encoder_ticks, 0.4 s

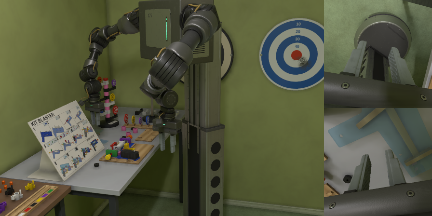R joints 44 73 -101 103 -36 -22 84, 264 -498 107, -1 1 -100, 42 -91 -1, 25. L joints 67 34 -124 133 -65 -45 29, 249 249 181, 0 0 -100, 42 -91 0, 37. Torso joints 932. Base. Camera 992 1447 716, -50 -83 -25, -85 52 -3
2547,2880,894,3217,1637,1796,3009,25,2815,2438,636,3556,1306,1541,2377,37,932,0,0,2048

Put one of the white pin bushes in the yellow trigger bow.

2508,2884,957,2990,1647,1975,3320,25,2815,2438,636,3556,1305,1541,2377,37,932,0,0,2048
